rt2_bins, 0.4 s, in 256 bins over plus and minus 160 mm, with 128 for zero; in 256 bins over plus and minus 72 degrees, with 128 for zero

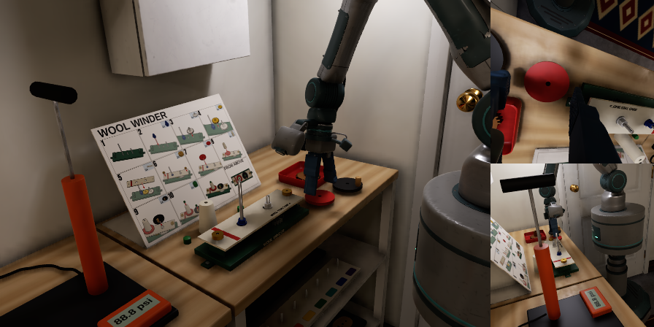R 436 82 52, -1 23 -97, -7 97 23, 90. Base. Camera -129 870 517, 66 -65 -37, -71 -70 -6

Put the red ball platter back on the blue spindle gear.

0 128 128 126 128 128 128 0 128 128 128
